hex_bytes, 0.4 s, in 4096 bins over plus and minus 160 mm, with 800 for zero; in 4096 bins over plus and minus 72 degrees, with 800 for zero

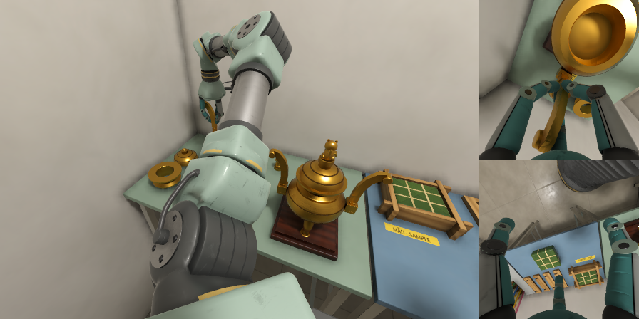R 420 232 0, 0 100 0, -28 0 96, 142, tips 0 -82 147, 71 41 147, -71 41 147. L -97 328 696, -1 100 7, 62 6 -78, 5, tips 0 13 146, 7 -4 146, -10 -6 147. Base. Head 74 37. Camera 519, 0 60 80, 100 0 0

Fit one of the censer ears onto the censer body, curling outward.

8018047FF8008008000008008008008008008008008008007F980187B800800800FFF800800800800800800800800800800800800800800
